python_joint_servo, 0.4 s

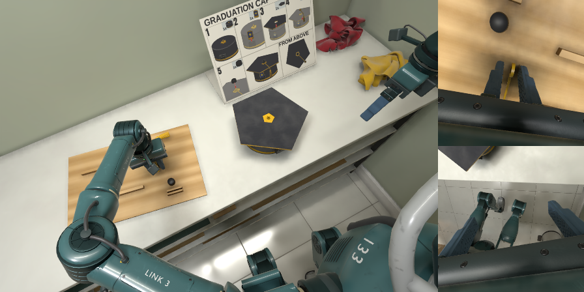R joints 105 57 -78 112 -66 96 -142, 394 -193 251, 1 25 -97, 39 -89 -23, 110. L joints 102 53 -123 73 -72 72 18, 516 405 28, -5 -4 -100, -7 100 -4, 23. Torso joints 305. Base. Camera 139 246 754, 47 -7 -88, -28 -96 -7
right.servo_j([1.827, 0.993, -1.370, 1.957, -1.151, 1.668, -2.484])
right.gripper.move(0.110)
left.servo_j([1.787, 0.931, -2.152, 1.275, -1.264, 1.262, 0.313])
left.gripper.move(0.023)
torso.move(0.305)
base.move(0.000, 0.000, 0.000)

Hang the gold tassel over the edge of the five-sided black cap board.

left.servo_j([1.777, 0.929, -2.151, 1.272, -1.266, 1.253, 0.312])
